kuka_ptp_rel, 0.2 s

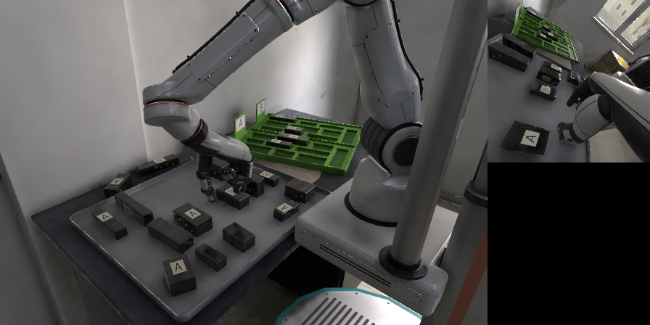R joints -52 17 111 -49 104 126, 356 250 110, 0 -1 -100, -18 -98 1, 30, tips 21 31 177, 21 102 178, 9 62 105, -14 57 94, -30 55 84. Torso joints 427. Camera -193 732 573, 62 -63 -46, -71 -70 0

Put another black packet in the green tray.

PTP_REL {A1 -4.82, A2 5.44, A3 -7.19, A4 1.99, A5 4.34, A6 3.49}
GRIP(30.6)
